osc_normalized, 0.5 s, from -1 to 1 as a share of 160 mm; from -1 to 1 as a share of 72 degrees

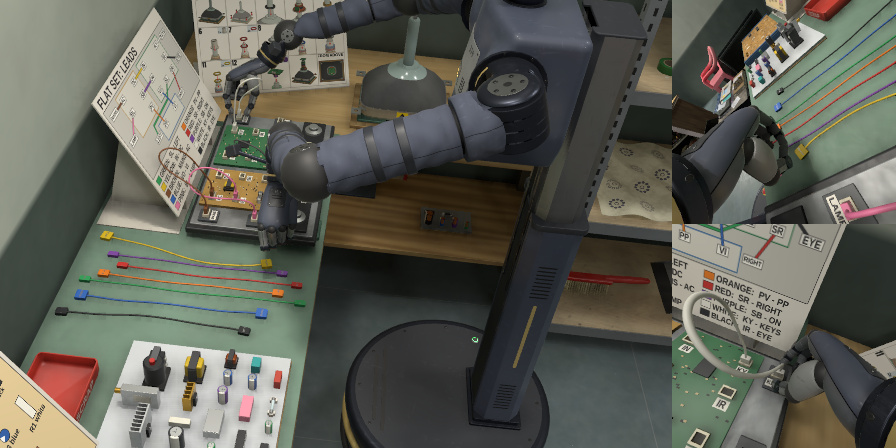R 606 -369 823, 2 39 -92, 100 -1 1, 12, tips 15 28 124, 16 66 125, 7 44 74, -10 40 66, -21 39 59. L 462 110 814, -1 0 -100, -1 -100 0, 0, tips 18 -40 106, 19 -50 107, 7 -45 63, -10 -43 56, -22 -42 51. Base. Camera 308 1279 1899, 1 -76 -65, -99 -8 7

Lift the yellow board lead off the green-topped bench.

[0.000, 0.000, 0.000, 0.000, 0.000, 0.000, 0.75, 0.000, 0.000, 0.000, 0.000, 0.000, 0.000, 0.000, 0.000, 0.000, 0.000, 0.000, 0.000, 0.000, 0.000, 0.000, -0.003, -0.008, -0.083, 0.000, -0.007, 0.081, 0.99, -0.006, 0.061, 0.013, -0.009, -0.075, 0.013, 0.000, -0.001, 0.020, 0.002, 0.009, 0.026, 0.000, 0.006, 0.013, 0.000, 0.000, 0.000]
